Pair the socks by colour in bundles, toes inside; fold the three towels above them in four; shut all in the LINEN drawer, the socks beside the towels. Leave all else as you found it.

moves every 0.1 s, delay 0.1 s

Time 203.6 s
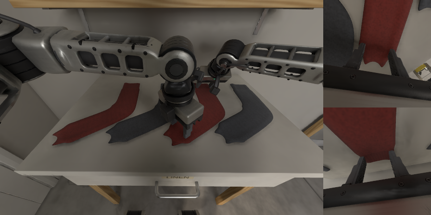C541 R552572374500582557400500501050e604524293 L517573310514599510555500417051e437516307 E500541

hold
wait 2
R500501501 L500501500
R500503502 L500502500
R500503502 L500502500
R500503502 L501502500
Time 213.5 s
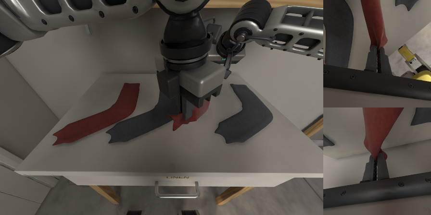C541 R551548368501575566400500501004e607515289 L516549302515599509555500416005e437504303 E500541

hold
hold
hold
R486500501500499500500 L486501501
R471501501500498500500 L472501501500499500500
R465501501 L466501500
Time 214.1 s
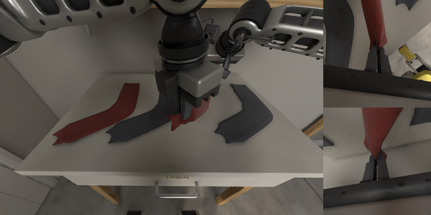C541 R548548368500575566400500501004e606515290 L514549302514599509555500416005e434504303 E500541

R467501500500498500500 L468500500
R467501500 L468500501
R467500501501498500500e477493512 L467501501
R467500501501498500500 L468501500
R467500500500498500500 L468501500
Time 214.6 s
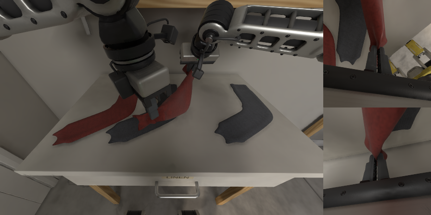C541 R530549368498575566400500497004e594512298 L496549302515598509556500417005e416508299 E500541

R467501500500498500500 L468501500e470505483
R467501501500498500500 L468501500
R467501501500498500500 L468500500
R466501500501498500500 L467501501
R467500500501498501500 L467501501
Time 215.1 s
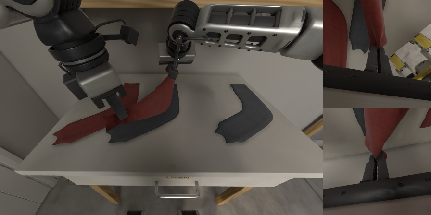C541 R511549369496575566400501494004e579511304 L478549302515598509556499417005e400512289 E500541

R467500500500498501500 L468501500
R467501500500498500500 L468501500
R467501501501498500500 L468501501
R467501501501498500500 L468500501
R467500500500497500500 L468500500
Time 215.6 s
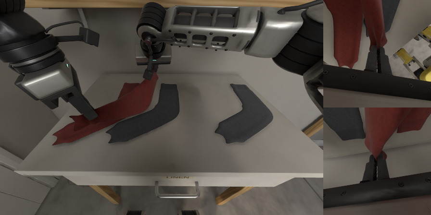C541 R493549369494574566400500490004e563511307 L460550303515598509556499417005e386518276 E500541

R467500500 L468501500
R470501501500498500500 L470501500501500501500
R481501500 L481500500
hold
hold
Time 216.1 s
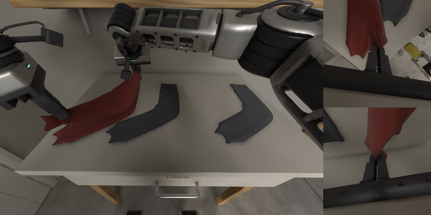C541 R477550369491575566401500487004e549512307 L444550303515598510555500417005e379523264 E500541

hold
hold
hold
hold
hold
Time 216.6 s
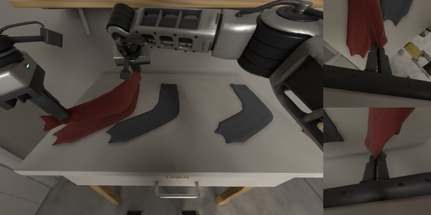C541 R477550369491575566401500487004e549512307 L444550303514598510556501417005e379523264 E500541

hold
hold
hold
hold
R500501500 L500501500
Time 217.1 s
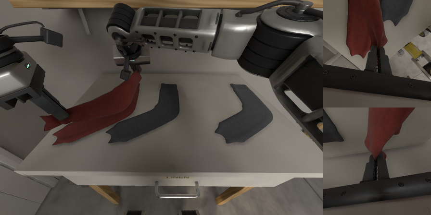C541 R477550369491575566401500487004e549512307 L444550303514598510556501417005e379523264 E500541

R500505500498502500500 L500506501e499498497
R500510501497503500500 L500511501
R500512500496503500500 L500513501500500499500
R499512501496503499500 L499513502
R494511504497502499500 L494512504
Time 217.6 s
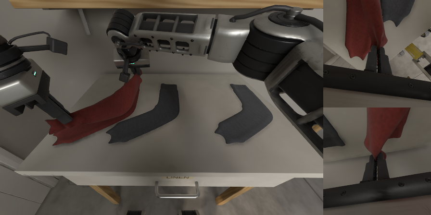C541 R477553369493577563400500490004e547514307 L444554303515598510555500417005e378524262 E500541

R489511507499501500500 L489512507
R486511508 L486512509
R486511508 L486511508
R488513508 L487512507
R490514507 L489514506
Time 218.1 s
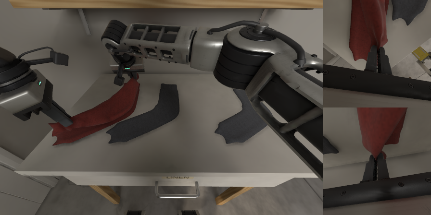C541 R471560373495579561400500492004e538518306 L439561307515598510555500417005e376527258 E500541

R490515506 L490515506
R490515505 L491515506
R492515504 L493515505
R495514503 L495515503
R496514503 L496514502
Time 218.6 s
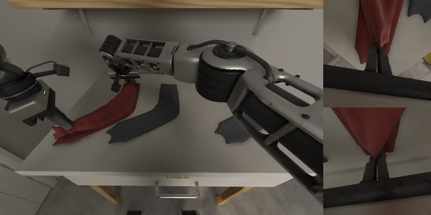C541 R466568376495579561400500492004e530524304 L434569310515598510555500417005e375530255 E500541

R496513503 L496513502
R498508501 L497508501
L499502501
R500501500
hold
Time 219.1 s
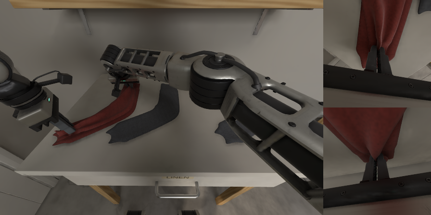C541 R464573377495579562400500492004e527527303 L432575311515598510555500417005e375531253 E500541

hold
hold
R500500500500500500540 L500500500500500500540
R500500500500500500540 L500500500500500500540
R500500500500500500536 L500500500500500500539
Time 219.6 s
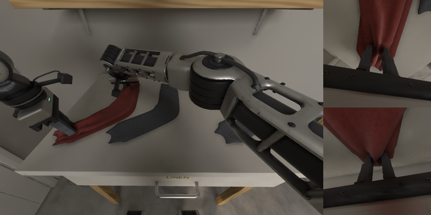C541 R464573377495579562400500492034e527527303 L432575311515598510555500417037e375531253 E500541

hold
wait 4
R501498499
R503489492 L501494500
R504479484 L501488500499500501500
R505474481 L500485499
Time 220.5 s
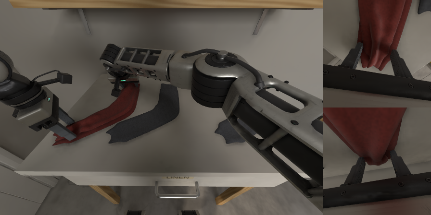C541 R465571375495579562400500492054e529526304 L432574311515598510556500417061e375531253 E500541

R508476482 L500486499
R522485486 L500492500
R536495491499501500500
R542499494498502500500 L500500500
R543500494
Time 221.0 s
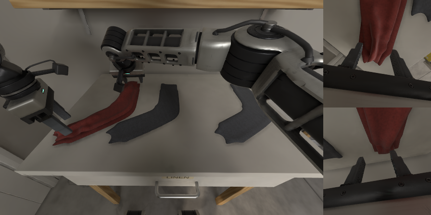C541 R475561367495579562400500493054e544517307 L432568311514599509555500417061e375530255 E500541

R543500493499501500500
R543499494499502499500
R543499494
R543500494498501500500
R543500494498502500500
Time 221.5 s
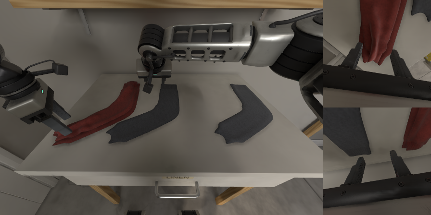C541 R498561363497579561400500495054e568514307 L432568311514599509555500417061e375530255 E500541

R542499493
R542499493499501500500
R543499494499501500500
R542499494499502499500
R542499494499502499500
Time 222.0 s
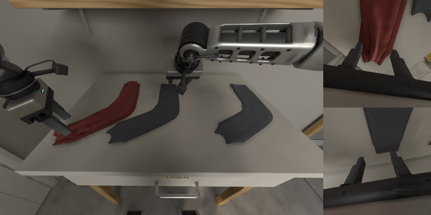C541 R522560360498581559400499497054e590514300 L432568311514599509555500417061e375530255 E500541

R542499494
R543499493499501500500
R542499493498502500500
R539499494
R524500497
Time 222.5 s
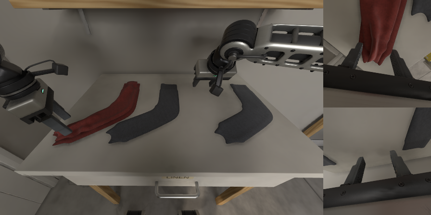C541 R545559356500582558400500500054e608517288 L432568311514599509555500417061e375530255 E500541

hold
R500500500
L500500500500501500500
hold
hold
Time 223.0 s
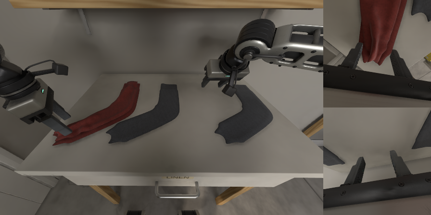C541 R552559355500582557400500501054e612518285 L432568311514599509555500416061e375530255 E500541

L499499500499493500500
L498497499499486501500
L497496499498483501500
L498497499498483501500
L498497499498484501500
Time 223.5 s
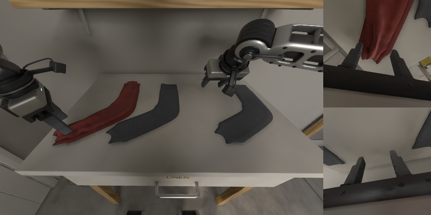C541 R552559355500582557400500501054e612518285 L431567310512599509568499427061e375529255 E500541

L498497499498484501500
L498497499498484501500
L497497499498484501500
L497497499498484501500
L498498499498484501500
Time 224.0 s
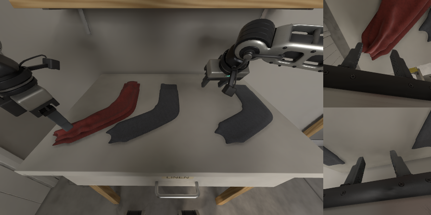C541 R552559355500582557400500501054e612518285 L430566310507599509588498452061e376529257 E500541

L498499499498484500500
L498501499499485499500
L498502499499485499500e500498498
L499502499498485500500
L499501499498485499500
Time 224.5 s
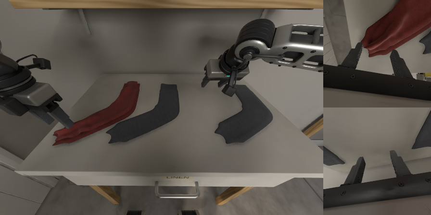C541 R552559355500582557400500501054e612518285 L429566309505600507598497480061e376529257 E500541

L499502499499485499500
L498502499499485499500
L498502499499485499500
L499502499498485499500
L499502499498485499500
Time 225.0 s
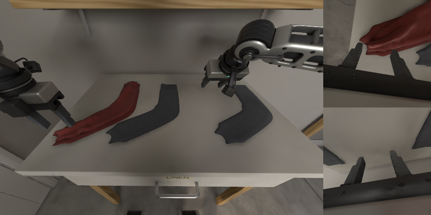C541 R552560355500582557400500501054e612518285 L428567309504600506599495510061e375529256 E500541

L499502499499485500500
L498502499499485500500
L499502499499486499500
L499502499499485499500
L499501499498485499500
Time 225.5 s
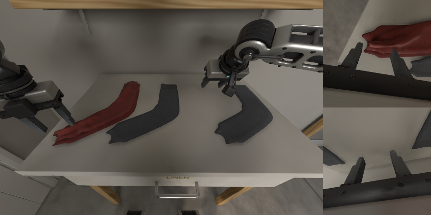C541 R552560355500582557400500501054e612518285 L427568308504600504592495538061e375529256 E500541

L498502500498486499500
L499508500499492499500
L500513500
L500515500
L500514500
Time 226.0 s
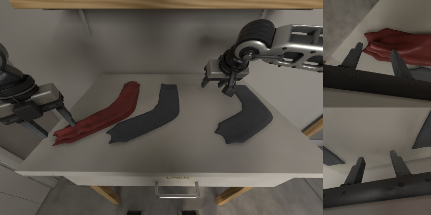C541 R552560355500582557400500501054e612518285 L427571308505600503583494555061e375530255 E500541

L500508500
hold
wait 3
L500501500
hold
hold
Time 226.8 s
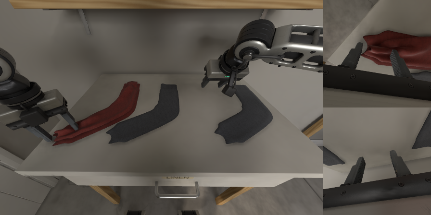C541 R552560355500582557400500501054e612518285 L427575308505600503583494555061e375531255 E500541

L500501500
hold
L500501500
hold
L500501500
hold
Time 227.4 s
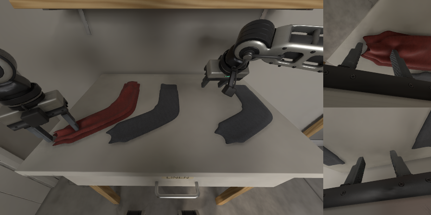C541 R552560355500582557400500501054e612518285 L427575308505600503583494555061e375531255 E500541

hold
hold
L500501500501499499500
L500503500503499497500
L500502500504500496500
